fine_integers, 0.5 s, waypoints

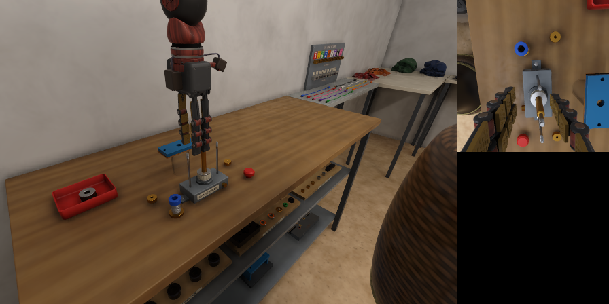R 515 345 172, 1 0 -100, 97 25 1, 49. Camera 52 501 409, 77 -42 -49, -47 -88 1
51478,34530,17195,19212,24776,148,4922

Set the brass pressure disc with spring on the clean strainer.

47795,41214,10307,19374,24669,-5,4921
